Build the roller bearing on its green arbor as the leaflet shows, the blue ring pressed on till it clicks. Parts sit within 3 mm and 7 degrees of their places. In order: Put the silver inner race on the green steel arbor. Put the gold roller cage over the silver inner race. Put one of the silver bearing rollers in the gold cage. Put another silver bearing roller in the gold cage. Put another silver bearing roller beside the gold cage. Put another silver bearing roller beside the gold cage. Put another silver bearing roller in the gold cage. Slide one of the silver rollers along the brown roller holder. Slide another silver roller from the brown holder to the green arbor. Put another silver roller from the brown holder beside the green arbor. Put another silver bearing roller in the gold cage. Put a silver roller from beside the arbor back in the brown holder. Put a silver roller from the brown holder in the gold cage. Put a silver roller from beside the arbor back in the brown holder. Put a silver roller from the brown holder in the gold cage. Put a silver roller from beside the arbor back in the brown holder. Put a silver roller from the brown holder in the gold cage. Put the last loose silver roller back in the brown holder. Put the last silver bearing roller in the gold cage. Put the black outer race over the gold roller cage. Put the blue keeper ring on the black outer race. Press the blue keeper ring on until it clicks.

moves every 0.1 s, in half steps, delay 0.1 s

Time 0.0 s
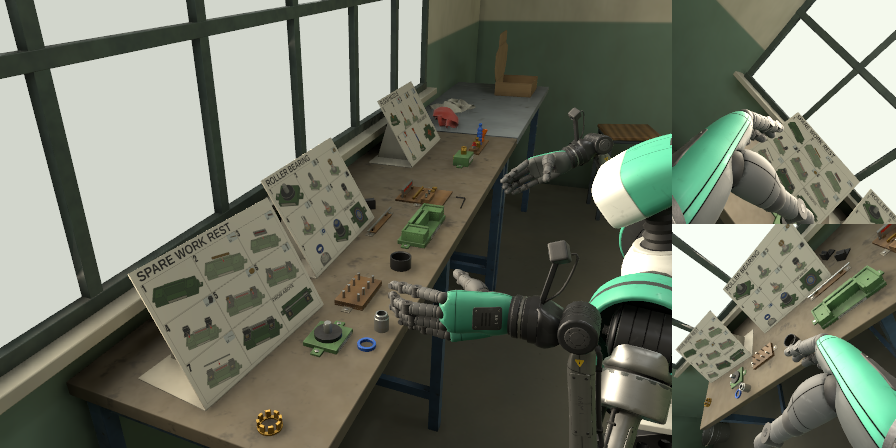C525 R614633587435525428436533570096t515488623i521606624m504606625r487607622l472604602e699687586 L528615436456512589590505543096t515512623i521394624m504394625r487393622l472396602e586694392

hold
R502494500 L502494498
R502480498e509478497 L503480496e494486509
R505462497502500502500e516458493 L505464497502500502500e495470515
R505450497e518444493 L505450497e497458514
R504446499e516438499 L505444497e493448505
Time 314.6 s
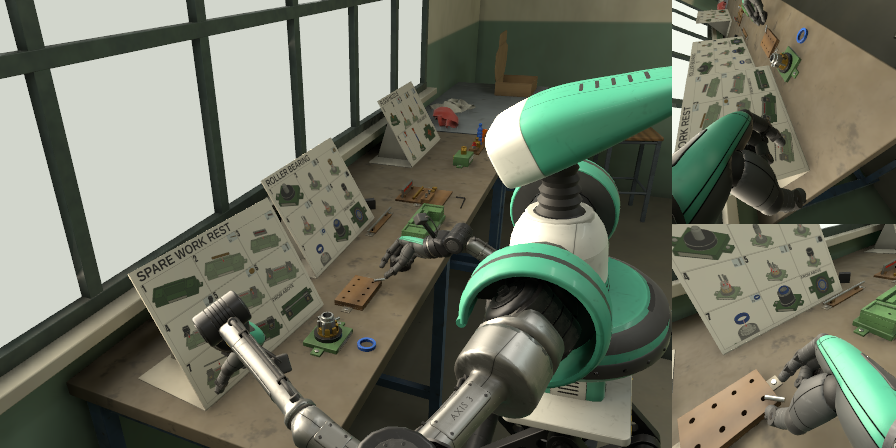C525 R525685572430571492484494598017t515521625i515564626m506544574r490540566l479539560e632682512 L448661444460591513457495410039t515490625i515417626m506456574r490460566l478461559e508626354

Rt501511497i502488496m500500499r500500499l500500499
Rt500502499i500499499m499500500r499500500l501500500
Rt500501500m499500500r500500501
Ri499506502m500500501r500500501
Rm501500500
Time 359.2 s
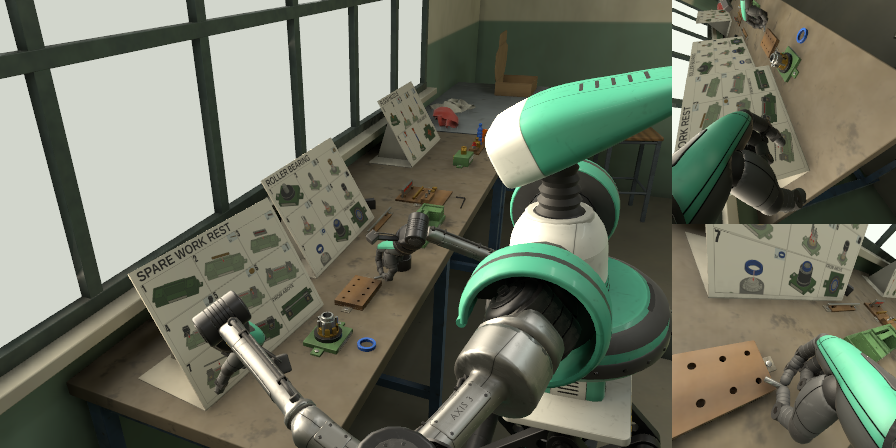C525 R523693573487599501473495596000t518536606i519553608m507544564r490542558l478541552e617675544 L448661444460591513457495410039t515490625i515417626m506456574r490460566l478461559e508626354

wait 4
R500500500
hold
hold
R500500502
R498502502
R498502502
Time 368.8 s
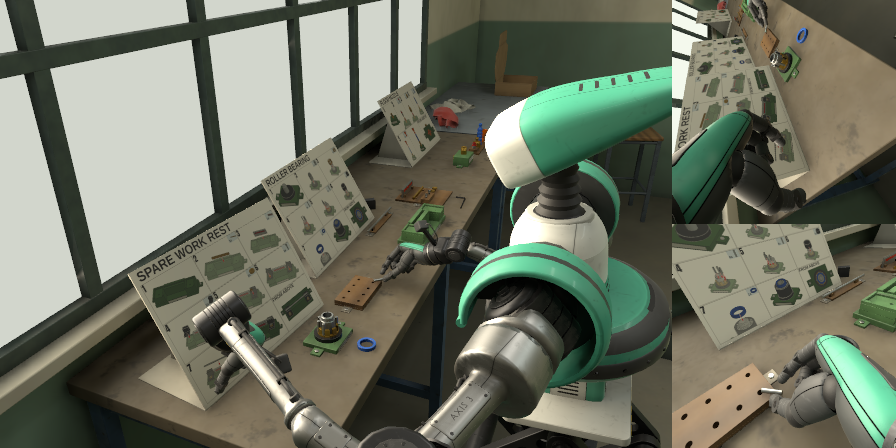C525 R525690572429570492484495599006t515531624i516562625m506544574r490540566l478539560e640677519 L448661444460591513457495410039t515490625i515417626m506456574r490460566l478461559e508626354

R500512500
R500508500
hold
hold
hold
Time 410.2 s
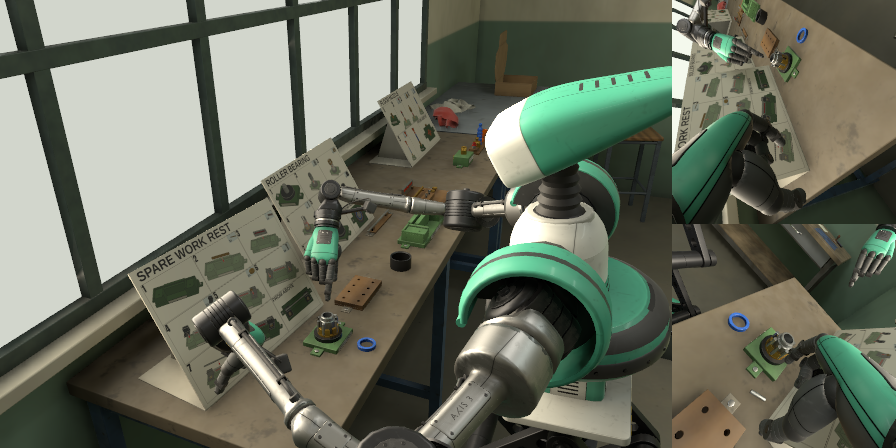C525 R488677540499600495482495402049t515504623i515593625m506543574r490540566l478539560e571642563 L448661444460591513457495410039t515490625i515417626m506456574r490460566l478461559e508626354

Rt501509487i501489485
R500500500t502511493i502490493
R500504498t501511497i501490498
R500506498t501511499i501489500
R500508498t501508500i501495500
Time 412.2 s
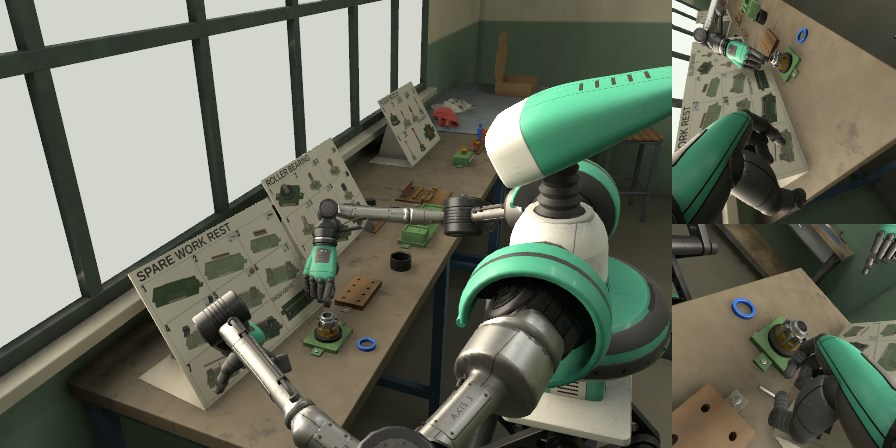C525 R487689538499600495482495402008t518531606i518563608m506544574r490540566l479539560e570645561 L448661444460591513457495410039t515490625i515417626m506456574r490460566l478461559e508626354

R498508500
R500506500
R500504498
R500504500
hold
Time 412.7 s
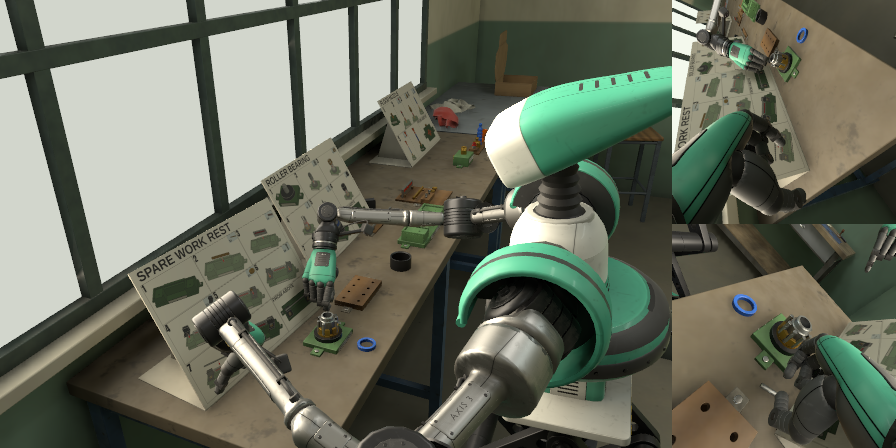C525 R487691538499600495482495402008t518531606i518563608m506544574r490540566l479539560e570646560 L448661444460591513457495410039t515490625i515417626m506456574r490460566l478461559e508626354

hold
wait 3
R502508500
R502518500
R502524500498500500500
R500524500
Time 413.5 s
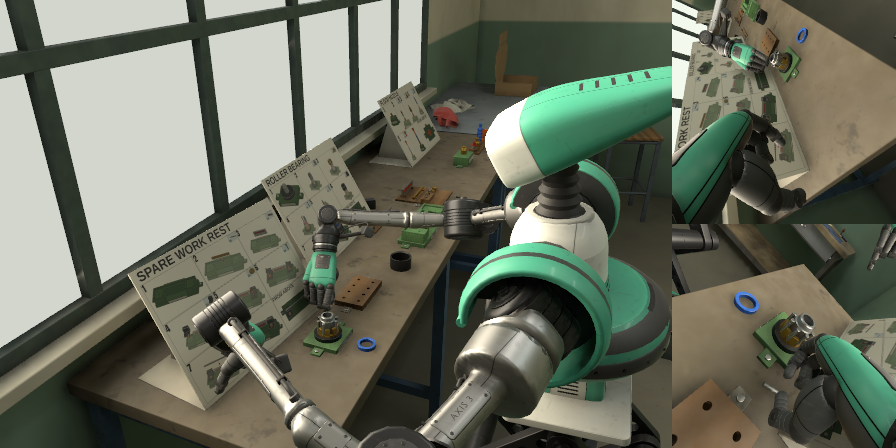C525 R487693538499600495482495402008t518531606i518563608m506544574r490540566l479539560e570646560 L448661444460591513457495410039t515490625i515417626m506456574r490460566l478461559e508626354

R500522500
R500516500
R500508500
hold
hold
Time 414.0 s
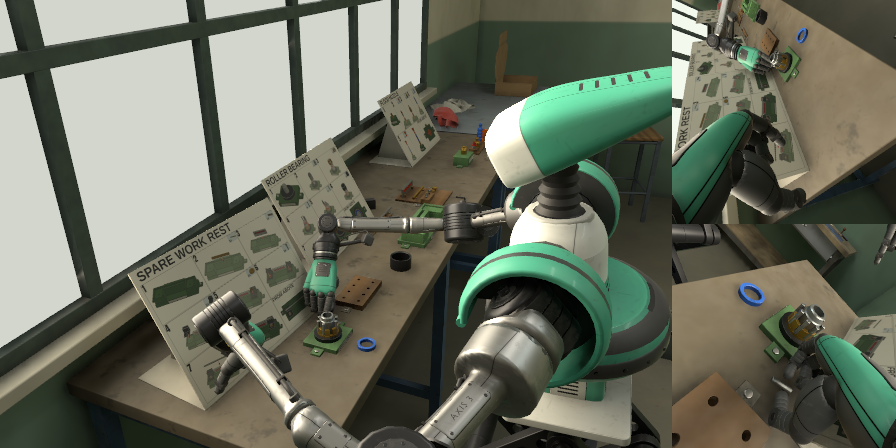C525 R487698538499600494482494402008t518531606i518563608m506544574r490540566l479539560e570648559 L448661444460591513457495410039t515490625i515417626m506456574r490460566l478461559e508626354

hold
R502500500
R502502500
R500502500
R500504500
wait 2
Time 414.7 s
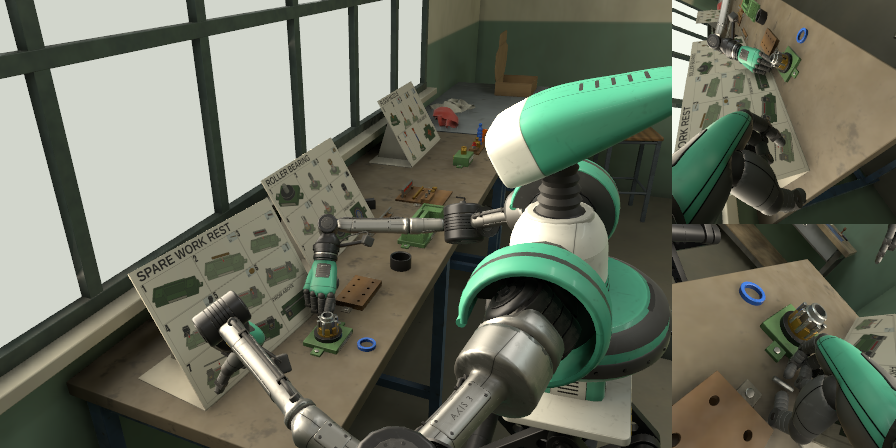C525 R487699538499600494482494402008t518531606i518563608m506544574r490540566l479539560e570648559 L448661444460591513457495410039t515490625i515417626m506456574r490460566l478461559e508626354

R500500498t500500501
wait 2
Rt500505500i500495500
hold
Ri501495500
Ri501495500
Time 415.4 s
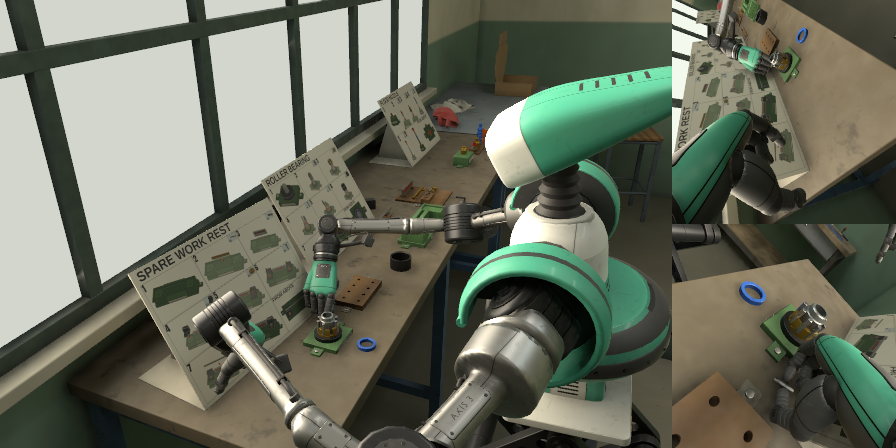C525 R487699538499600495482494402001t518535606i518559608m506544574r490540566l479539560e570648559 L448661444460591513457495410039t515490625i515417626m506456574r490460566l478461559e508626354

Rt500501500i501495500
Rt500501500i500495500
Rt500502500i500495500
R500502500t500499500i500499500
Rt500502498i500498498m500500498r500501498l500500498
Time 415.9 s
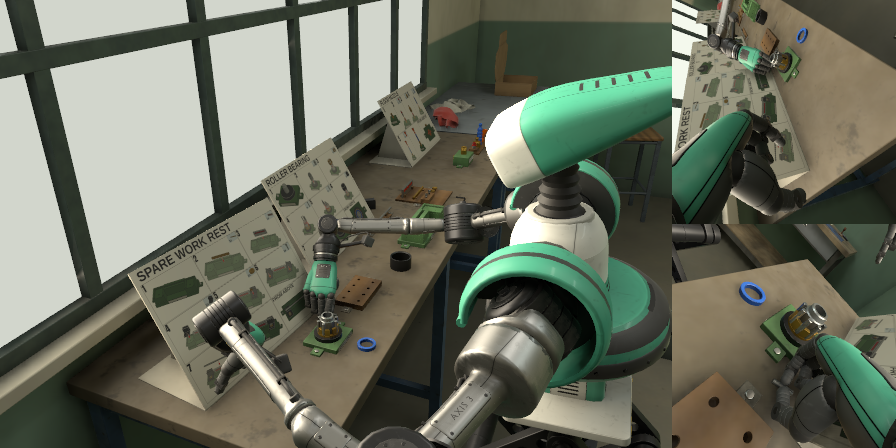C525 R487699538499600494482494402000t517536606i519553608m506544574r490540566l479539560e570648559 L448661444460591513457495410039t515490625i515417626m506456574r490460566l478461559e508626354

Ri501498498m500500497r500500497l501500497
Rt501504498i501496498m500500497r500500497
Rm500500497r500500497l501501497
R500502500t500503499i500497499m500500497r500500497
Rm500500497r500500497l500500498
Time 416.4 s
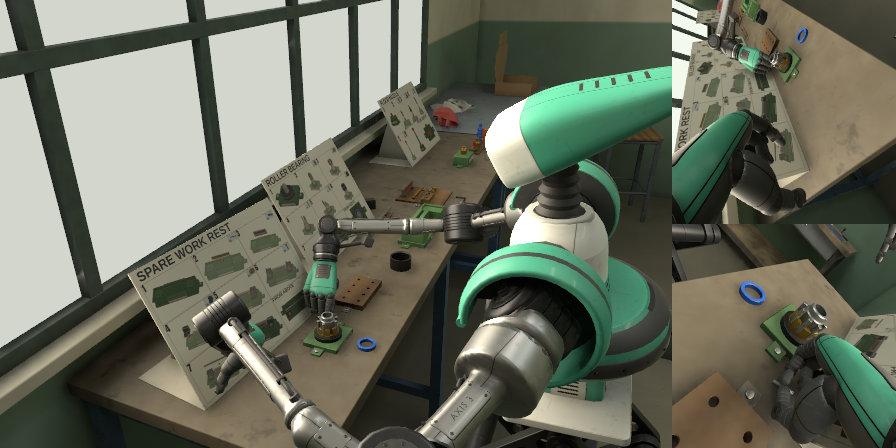C525 R487699538499600494482494402000t518536605i519553607m506544570r490540562l479540556e570648559 L448661444460591513457495410039t515490625i515417626m506456574r490460566l478461559e508626354

Rm500500497r500500497l500500498
R500504502
Rm500500497r500501498l500501498
R500502502
hold
Rm500501499r500501499l500501499
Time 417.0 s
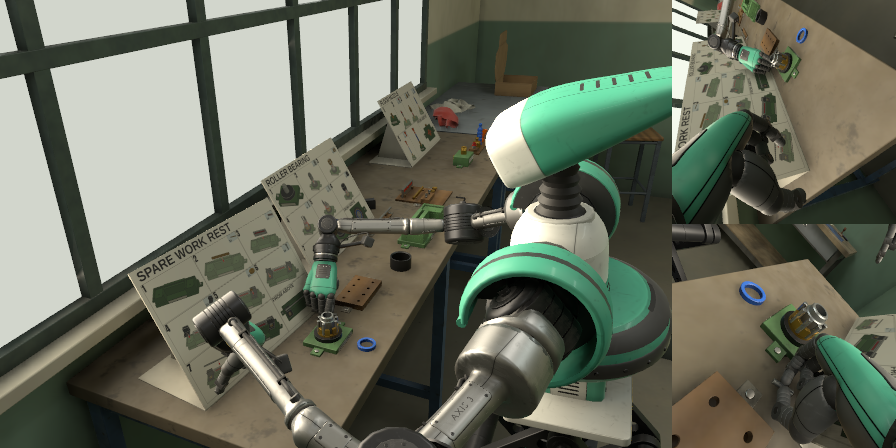C525 R487699538499600494482494402000t517536605i519553607m506544565r490541558l478541553e570648559 L448661444460591513457495410039t515490625i515417626m506456574r490460566l478461559e508626354

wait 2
R500498500
R500494500502500500500
R500488500
R502482500
R502480500
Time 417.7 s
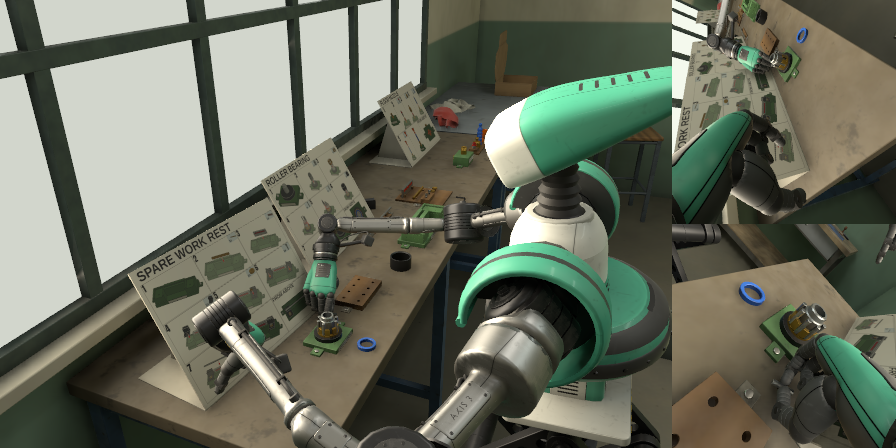C525 R487698538499600495482495402000t517536605i519553608m506545564r490542557l478541552e570648559 L448661444460591513457495410039t515490625i515417626m506456574r490460566l478461559e508626354

R500480500
R500482500
R500484500
hold
hold
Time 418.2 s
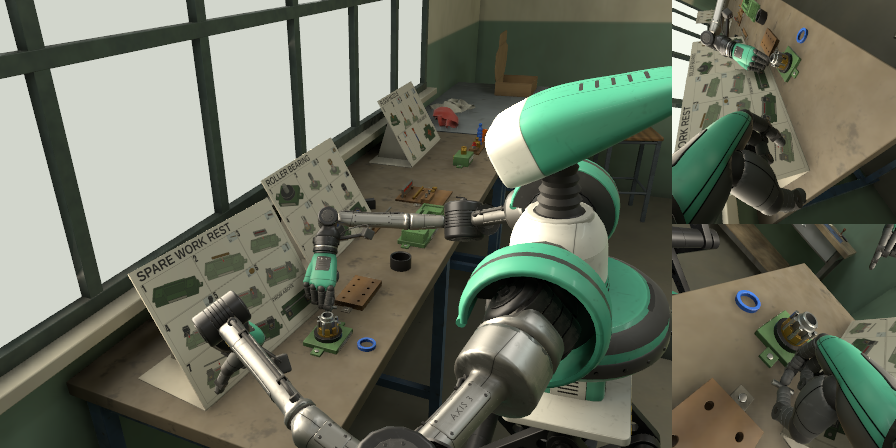C525 R487693538499600495482495402000t517536605i519553608m506545564r490542557l478541552e570647560 L448661444460591513457495410039t515490625i515417626m506456574r490460566l478461559e508626354

hold
R506484503
R515470509500502500500
R523464516500518500500
R530468524498538500500
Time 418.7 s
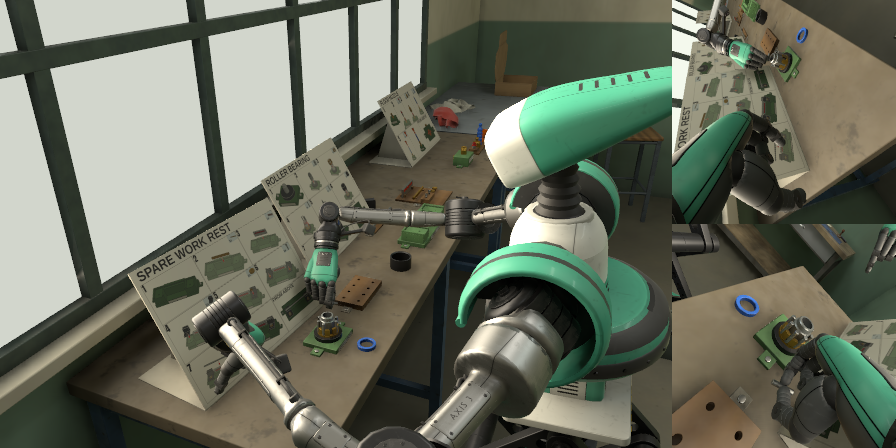C525 R489689539499600495480495402000t517536605i519553608m506545564r490542557l478541552e574646563 L448661444460591513457495410039t515490625i515417626m506456574r490460566l478461559e508626354

R533482530498560500500
R535496533498576498500
R535502533498582498500e606488533
R535502533498584500500t501503499i501496498r499501500
R535502533496584499500
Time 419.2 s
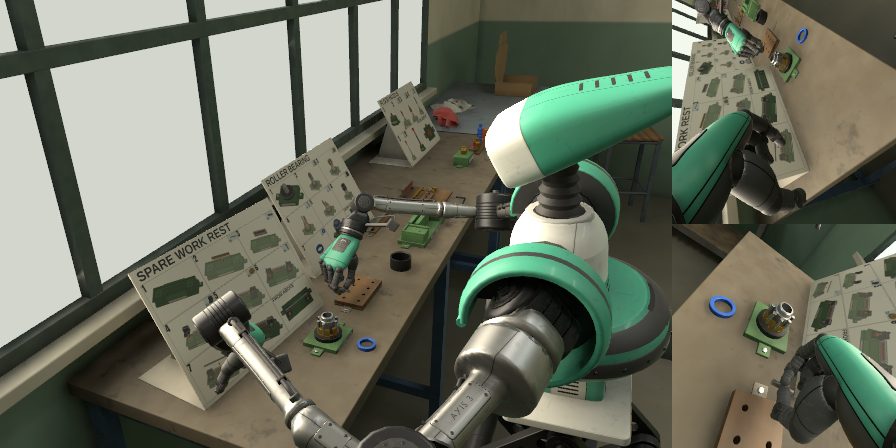C525 R497686548497600496427495432000t517536605i519553608m506545564r490542557l478541552e600644572 L448661444460591514457495410039t515490625i515417626m506456574r490460566l478461559e508626354

R535502533496584499500
R532502534498584500500
R532502534498584500500
R532502534498586500500
R532502534498586500500
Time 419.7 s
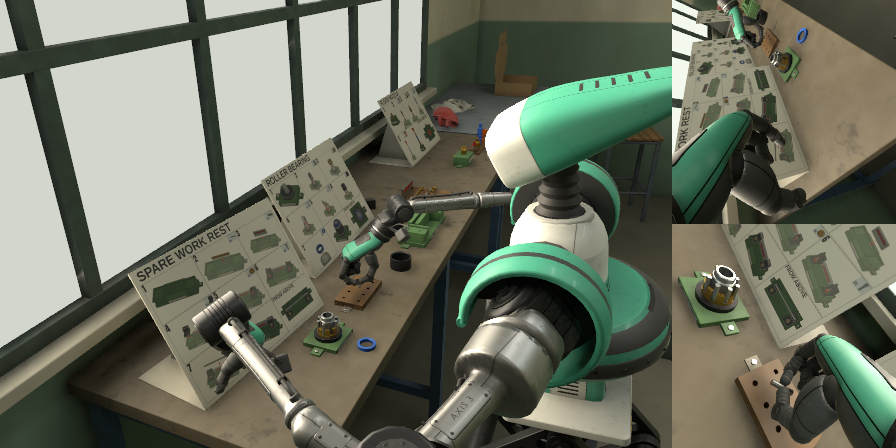C525 R505686556495600496400494493000t518536606i519553608m506545564r490542557l478541552e615637574 L448661444460591514457495410039t515490625i515417626m506456574r490460566l478461559e508626354

R532502534498586502500
R534502535498586502500
R534500537498586502500
R532500536500584500500
R530504534500580500500
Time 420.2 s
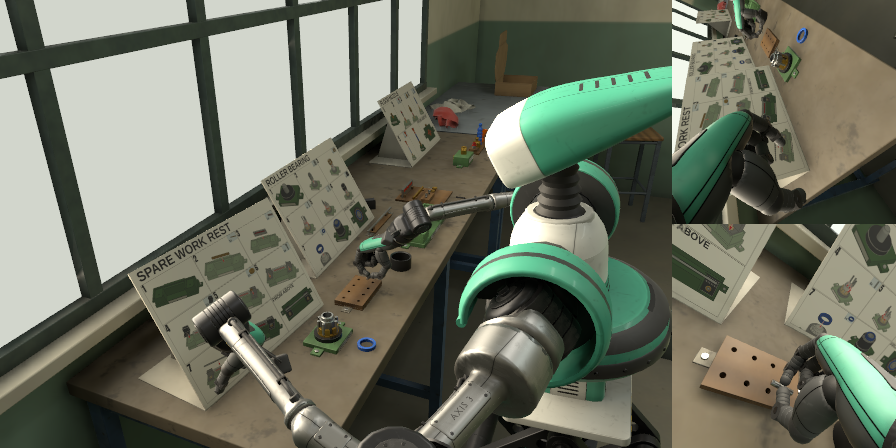C525 R514687565491600498424494565000t518536606i519553608m506545564r490542557l478541552e620637574 L448661444460591513457495410039t515490625i515417626m506456574r490460566l478461559e508626354

R529504530498574500500
R520514522498554500500
R512526512500532498500
R507532505501514496500
R502528502500506498500
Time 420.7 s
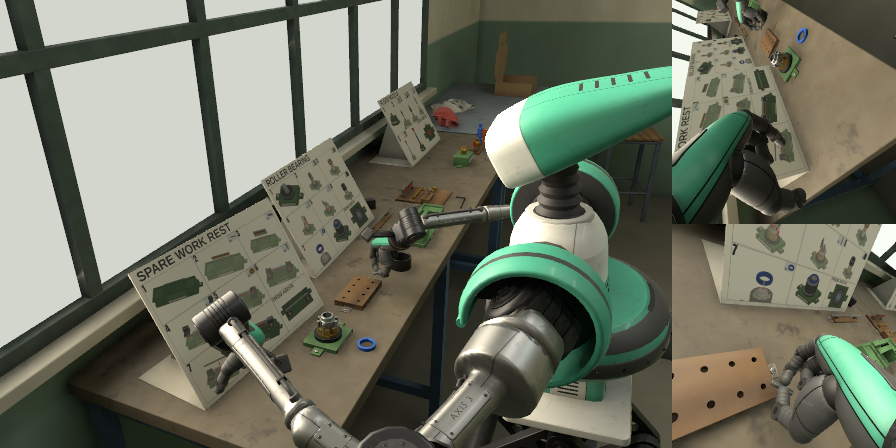C525 R520690572490599502469495595000t518536606i519553608m506545564r490542557l478541552e615645571 L448661444460591513457495410039t515490625i515417626m506456574r490460566l478461559e508626354

R500518500
hold
hold
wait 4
R500502500
R500504502
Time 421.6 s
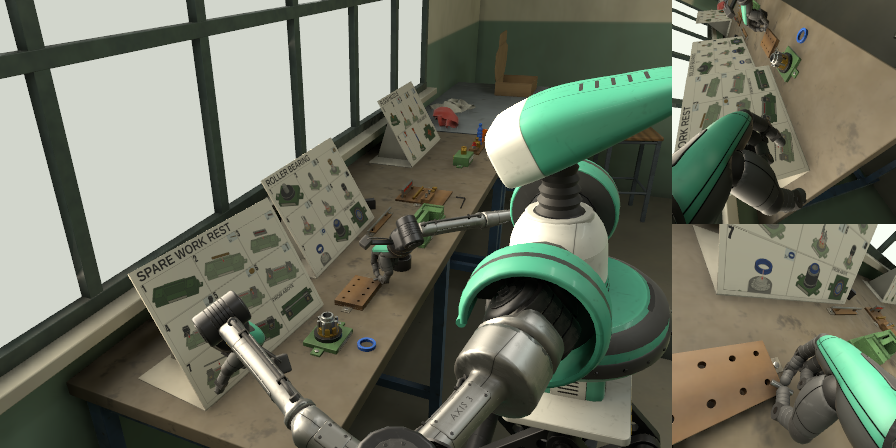C525 R520694572491600503471495596000t518536606i519553608m506545564r490542557l478541552e615647570 L448661444460591513457495410039t515490625i515417626m506456574r490460566l478461559e508626354

hold
hold
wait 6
R502500498
hold
R500500500
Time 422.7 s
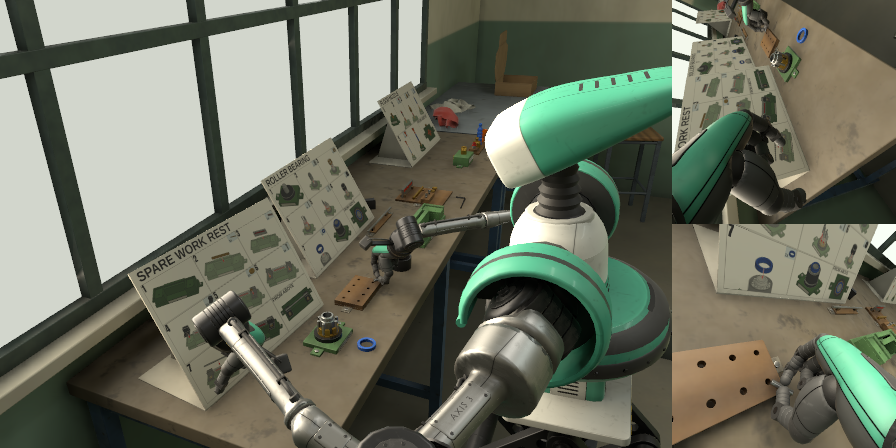C525 R520694572491600503471495596000t518536606i519553608m506545564r490542557l478541552e615647570 L448661444460591513457495410039t515490625i515417626m506456574r490460566l478461559e508626354

hold
Rt500503499i500497498
Rt500501500i500499500
Rt500499500i500501500
Rt500499500
Rt500498500i500502500
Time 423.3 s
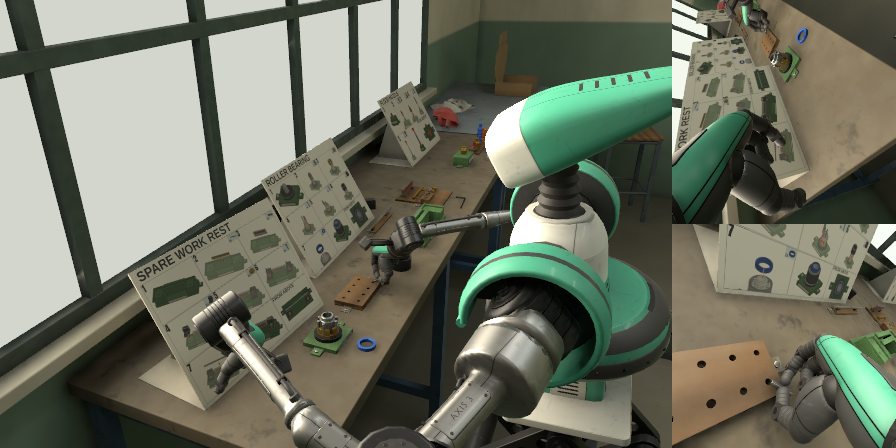C525 R520694572491600503471495596000t518535606i519553608m506545564r490542557l478541552e615647570 L448661444460591513457495410039t515490625i515417626m506456574r490460566l478461559e508626354

Rt500496500i500505500m500500501r500500501l500500501
Rt500495501i499508500m500499505r500498503l500500503
Rt500498500m500499507r500499503l501498505
Ri499504500m500499507l500499503
Rt500501500r500500502
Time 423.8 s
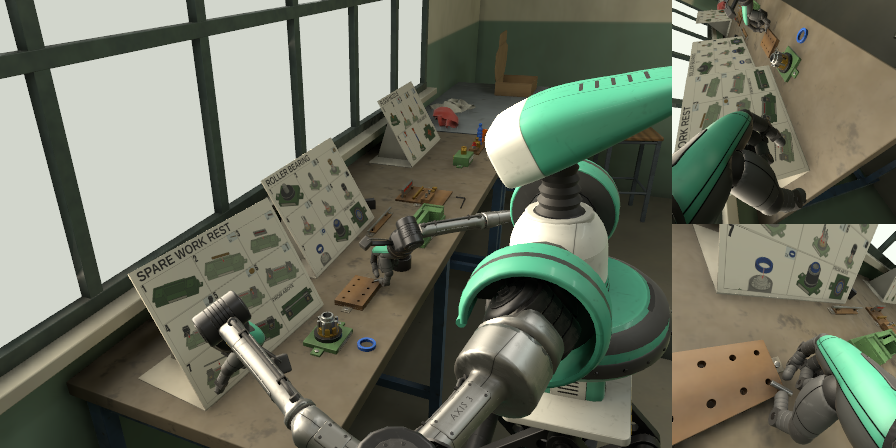C525 R520694572491600503471495596007t518531606i518562608m506544571r490541561l478540556e615647570 L448661444460591513457495410039t515490625i515417626m506456574r490460566l478461559e508626354

Rm500500503r500500502l500500502
hold
Rr500500502
Rr500500502l501500501
Rr500500502
Rr500500502
Rl500499501
R500498500r500499501e499492504
R500494500
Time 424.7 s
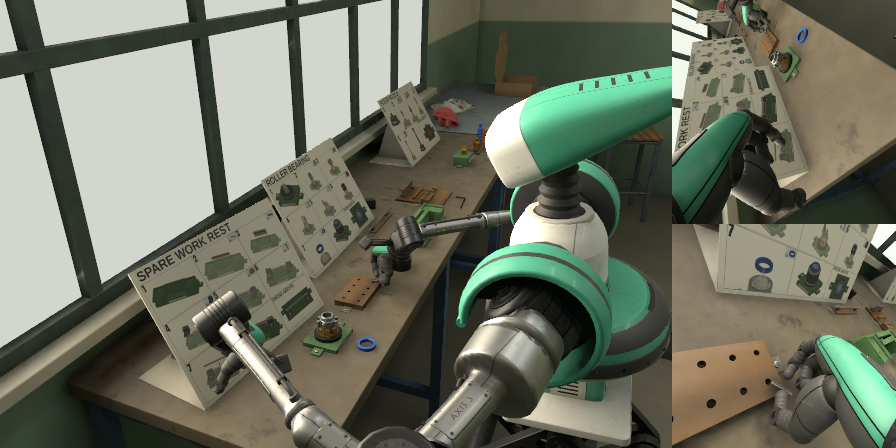C525 R520694572491600503471495596006t518532607i518562608m506544574r490541565l479540559e615647570 L448661444460591513457495410039t515490625i515417626m506456574r490460566l478461559e508626354

R502490500
R502486500
R500480500
R500474500
R500470500
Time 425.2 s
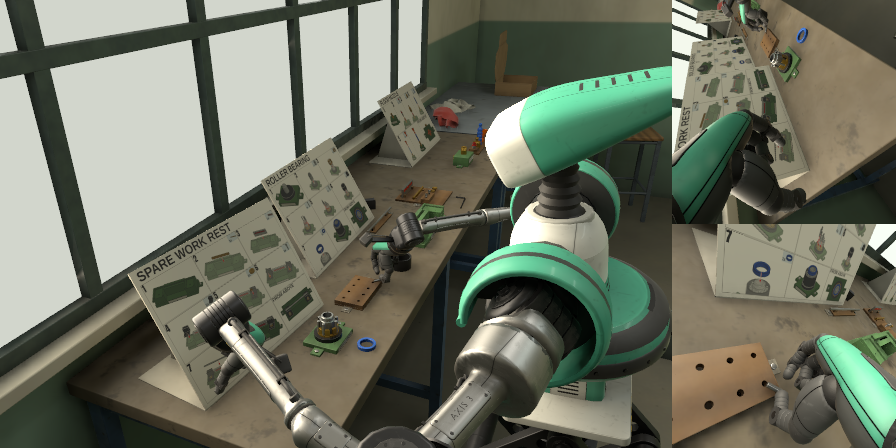C525 R520691572491600503471495596006t518532607i518562608m506544574r490540566l478539559e615645571 L448661444460591513457495410039t515490625i515417626m506456574r490460566l478461559e508626354

R500468500
R500472498
R500478500
hold
R500496500
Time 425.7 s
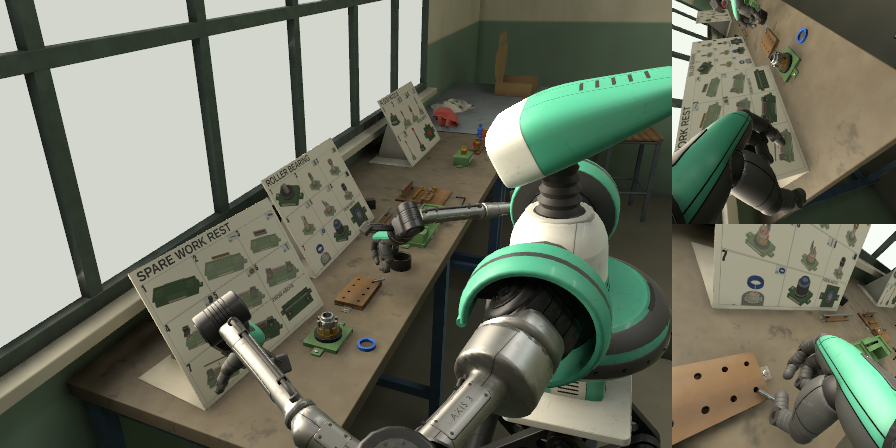C525 R520684572491600503471495596006t518532607i518562608m506544574r490540566l478539559e614644572 L448661444460591513457495410039t515490625i515417626m506456574r490460566l478461559e508626354

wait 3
Rt500499501i499501502
Rt501493509i498510511
Rt501481517i497526517
Rt499466515i497534512
Rt498466507i500528504
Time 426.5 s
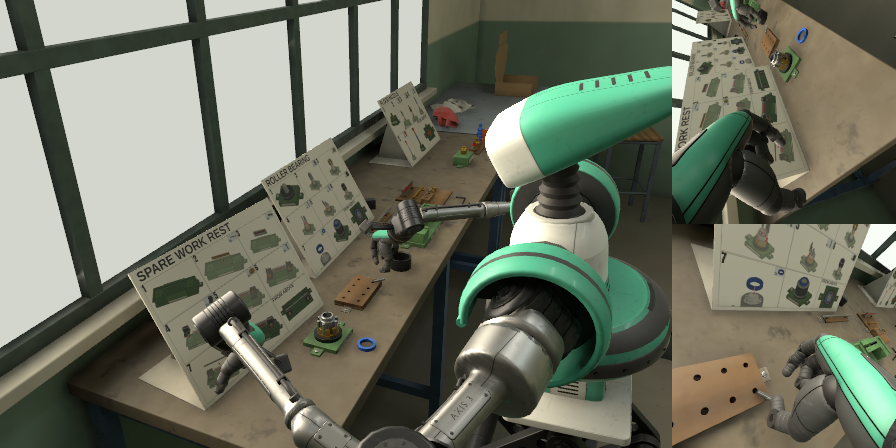C525 R520684572491600503471495596031t519518621i515583624m506544574r490540566l478539559e614644572 L448661444460591513457495410039t515490625i515417626m506456574r490460566l478461559e508626354

Rt498478500i501516499
Rt498490498
hold
hold
R504500501497500508500t500506501i500495501
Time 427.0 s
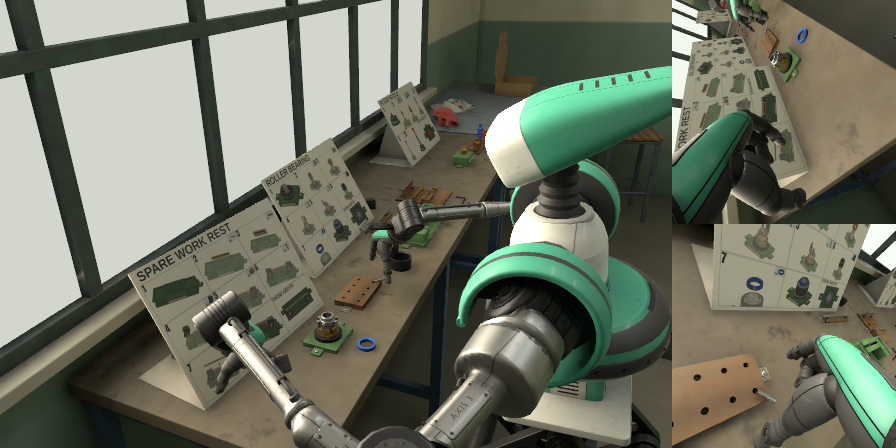C525 R520684572491600503471495596071t515488623i515604624m506544574r490540566l478539559e614644572 L448661444460591513457495410039t515490625i515417626m506456574r490460566l478461559e508626354

R508502501494502519500t500511501i500490501
R514502503492504533500t500512501i500489500
R516502501490504543500t500512500i500493499
R516502501489504547500t500512500i500492499
R516504501489504549500t500512500i500488500
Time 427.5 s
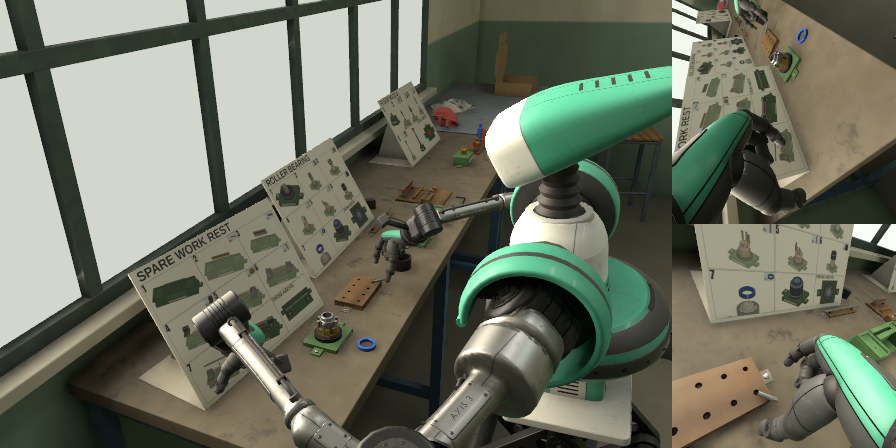C525 R522684573462592497476493597045t515506624i515589625m506544574r490540566l478539559e629630573 L448661444460591514457495410039t515490625i515417626m506456574r490460566l478461559e508626354

R516504501487504550500t500512500i500488500
R514506499485504548500t500510500i500488500
R513504498487504536500t500509500i500488500
R509502497491502525500t500509500i500488500
R504500499496502513500t500509500i500490500
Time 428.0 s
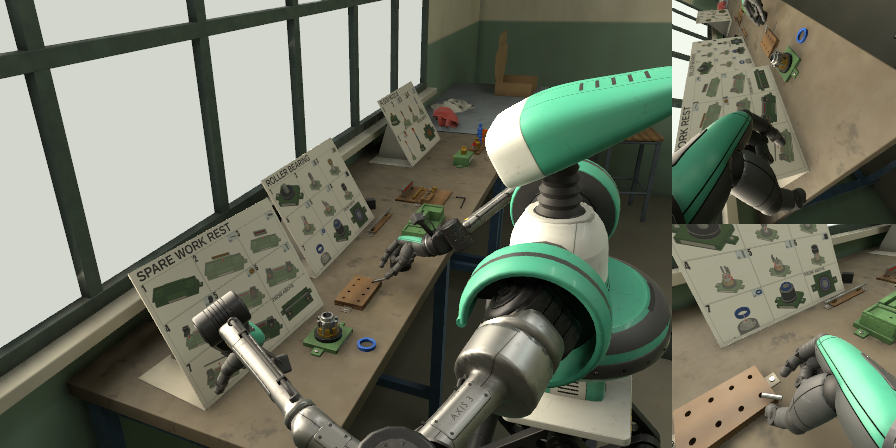C525 R525685572432572490480495598019t515522625i515568626m506544574r490540566l478539559e633611574 L448661444460591513457495410039t515490625i515417626m506456574r490460566l478461559e508626354

Rt500509500i500495500
Rt500504499i500494499l501500500
Rt501517495i503481494m500500498r500500498l501500498
Rt500501500i500499500m499500500r501500500l501500500
Rt500510497i501493497m500500499r500500499l500500499
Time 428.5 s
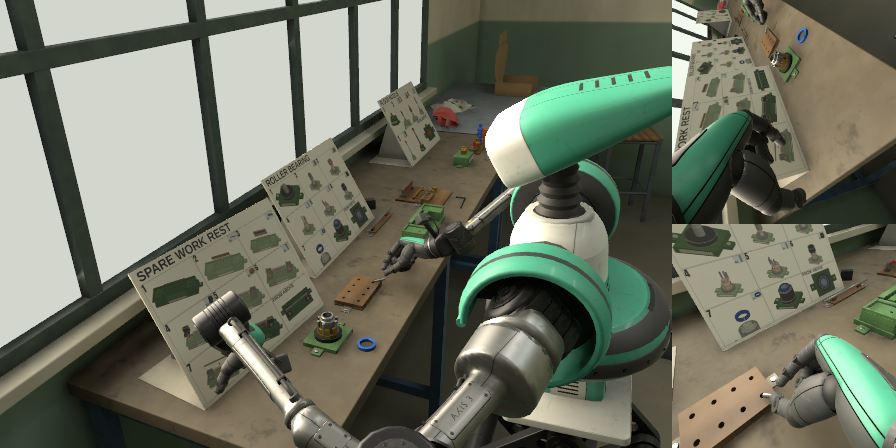C525 R525685572430571490481496598000t516537622i517552623m506544573r490540565l479539558e633611574 L448661444460591513457495410039t515490625i515417626m506456574r490460566l478461559e508626354

R500504502t499495501i498507502m500500501r500500501l500500501
R500512502502500502500t500495502i499508502
R500520500
R500522500t500497501
R500516500
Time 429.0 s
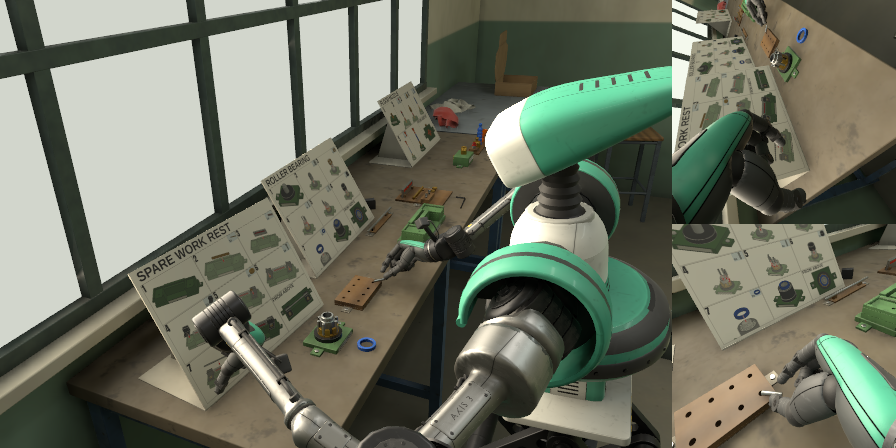C525 R525688572430570490481495598006t515531625i516562625m506544574r490540566l479539559e633613574 L448661444460591513457495410039t515490625i515417626m506456574r490460566l478461559e508626354

hold
hold
R500500500
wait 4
R498504500500498500500
R498508502500496500500
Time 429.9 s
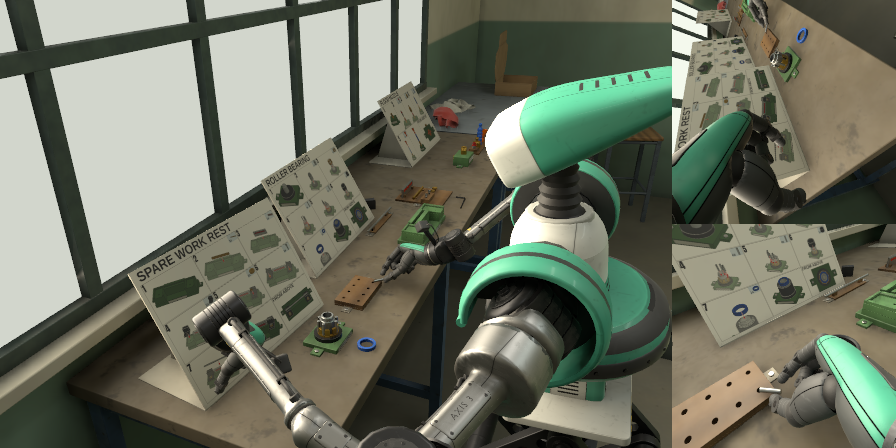C525 R524690572430570490481495598007t515531624i516562625m506544574r490540566l479539559e633616574 L448661444460591513457495410039t515490625i515417626m506456574r490460566l478461559e508626354

R498512502
R500510502500498500500
R500506500
hold
hold
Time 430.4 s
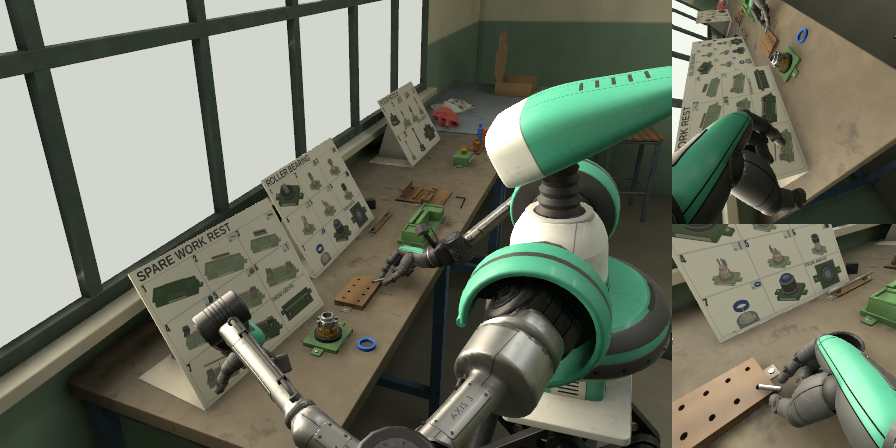C525 R524692572430570489479495598007t515531624i516562625m506544574r490540566l479539559e633618573 L448661444460591513457495410039t515490625i515417626m506456574r490460566l478461559e508626354

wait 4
Rt500505500i500496500
hold
Ri500495500
Rt500504500i501495500
Rt500504500i501495500
Rt499502500
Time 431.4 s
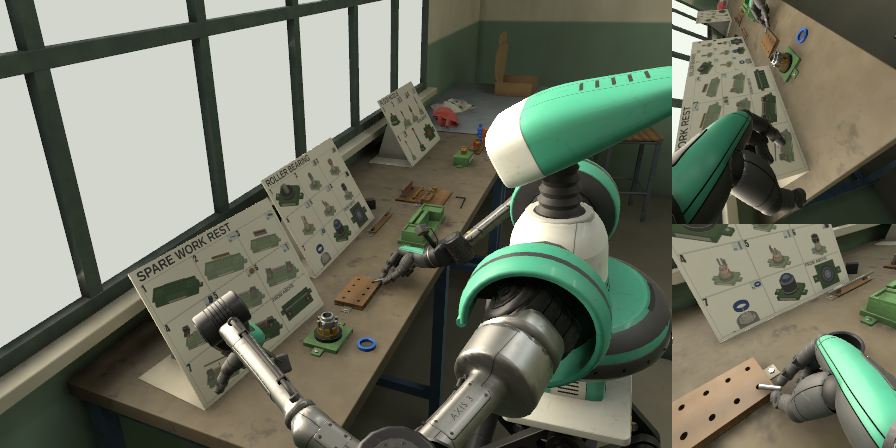C525 R524692572430570489479495598000t515536624i516557626m506544574r490540566l479539559e633618573 L448661444460591513457495410039t515490625i515417626m506456574r490460566l478461559e508626354

Rt500503498i500496498m500500499r500500499l500500499
Rt500504498m500500497r500500498l500501498
Rt501506498i501495498r500500497l501500497
Ri501495499m500500497r500500497l501500498
Rm500500497r500501498l500501498
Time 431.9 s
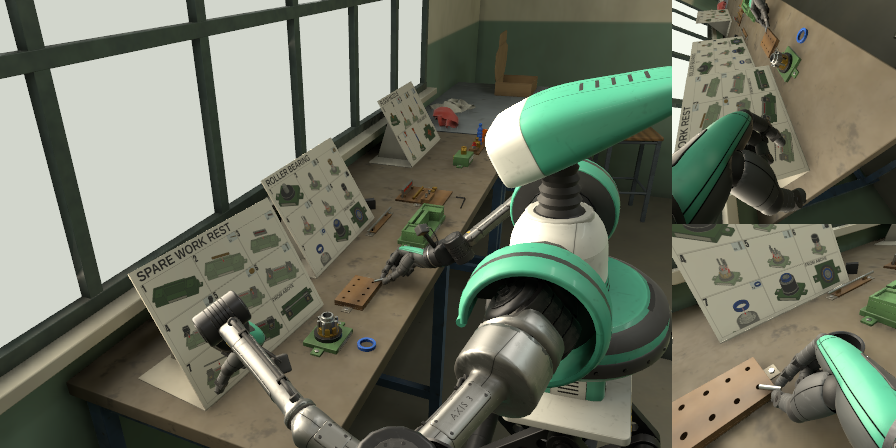C525 R524692572430570489479495598000t515537624i516556625m506544572r490540564l479539557e633618573 L448661444460591513457495410039t515490625i515417626m506456574r490460566l478461559e508626354

hold
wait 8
R500498500
R500496500
R500494500
R500494498
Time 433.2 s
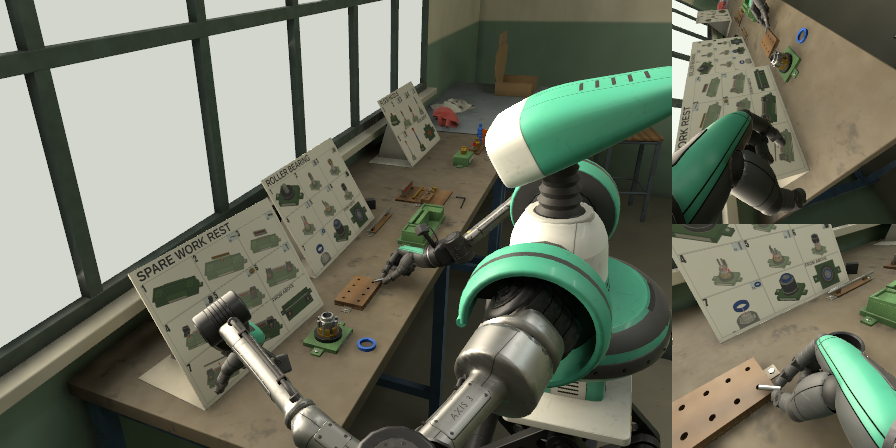C525 R524691572430570489479495598000t515538624i516556626m506544569r490541562l478540555e633617574 L448661444460591513457495410039t515490625i515417626m506456574r490460566l478461559e508626354

hold
R500498500
hold
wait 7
R502484500t502505499m500500499r500500499e504490499 Le500500500
R502468500
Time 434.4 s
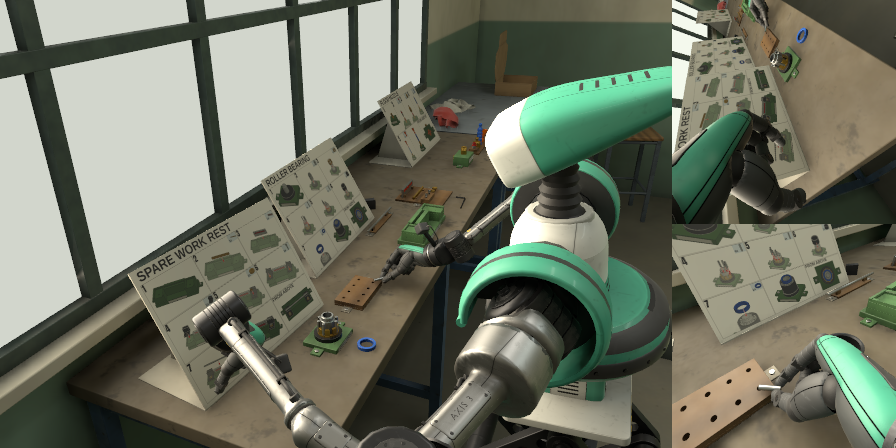C525 R524691572430570489479495598000t515538624i516556626m506544569r490541562l478540555e633617574 L448661444460591513457495410039t515490625i515417626m506456574r490460566l478461559e508626354

R500452500
R502450498
R500448500
R498446500
R499446496500498498500
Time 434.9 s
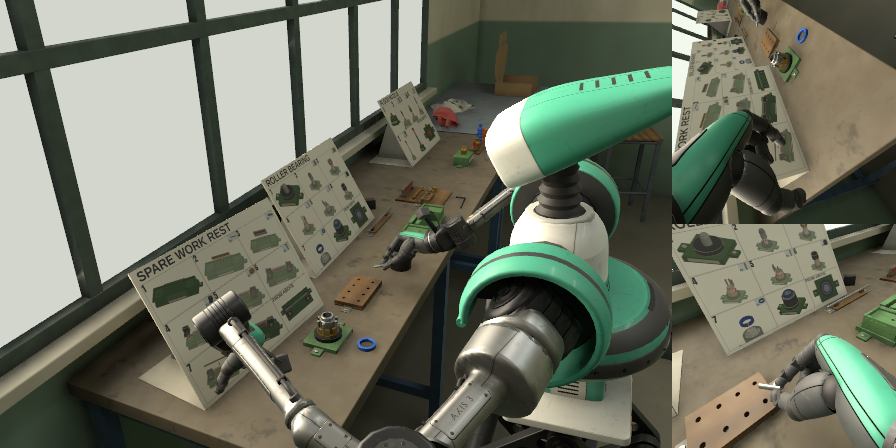C525 R524678572430570489479495598000t516537624i516556626m506544568r490541561l478540555e636606572 L448661444460591513457495410039t515490625i515417626m506456574r490460566l478461559e508626354

R496446491503494494500
R487452479510486488500
R478458464516476479500
R466464441524464468500
R455470425532454459500
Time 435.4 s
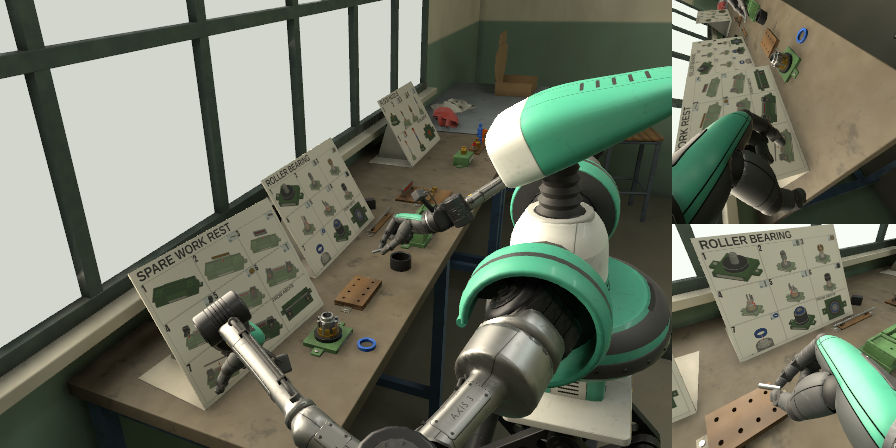C525 R522667568438577487469491595000t516537624i516556626m506544568r490541561l478540555e636602571 L448661444460591513457495410039t515490625i515417626m506456574r490460566l478461559e508626354

R452476418537448454500e427664521
R452478416539446454500e387668506
R449480409542444457500e353632494
R449486403548444460500e340588483
R449494401553444467500e346550474
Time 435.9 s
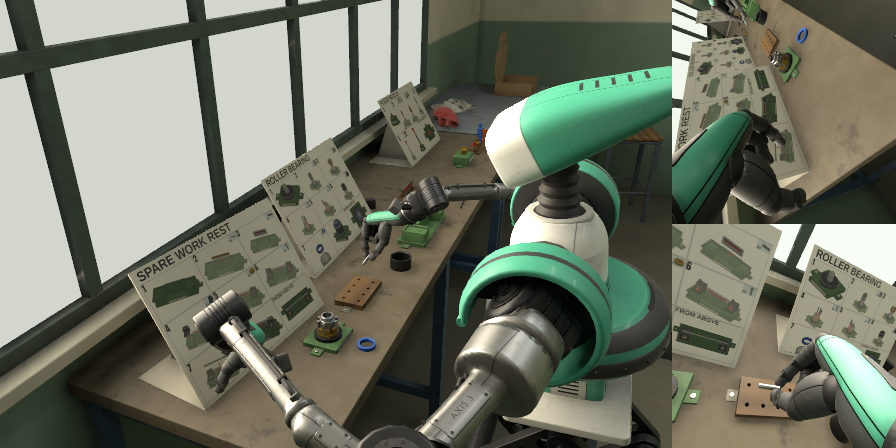C525 R511661547476597497427485566000t516537624i516556626m506544568r490541561l478540555e613638574 L448661444460591513457494410039t515490625i515417626m506456574r490460566l478461559e508626354

R451502400555446476500e364526467
R455514402558446484500
R458520405561446491500
R460524405560446495500
R464526410557446498500
